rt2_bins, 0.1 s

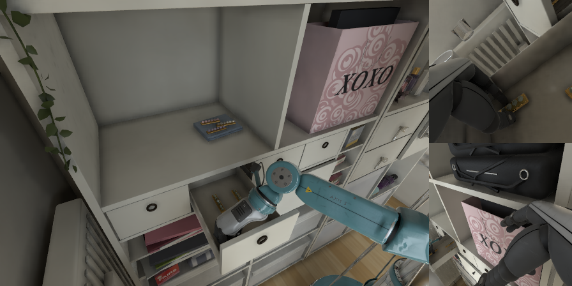R 315 -77 1540, -25 69 -68, 93 37 3, 96, tips 15 -12 123, 21 106 124, 4 106 125. L 274 596 1073, 5 8 -100, 6 -100 -8, 8, tips 15 -30 124, 16 -61 125, 7 -45 62. Camera 36 742 1580, 73 -34 -60, -43 -90 0

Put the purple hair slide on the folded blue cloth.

0 128 128 128 128 128 128 0 128 128 128 128 128 128 128 128 128 128 128 128 128 128 128 222 128 128 128 128 127 128 128 128 129
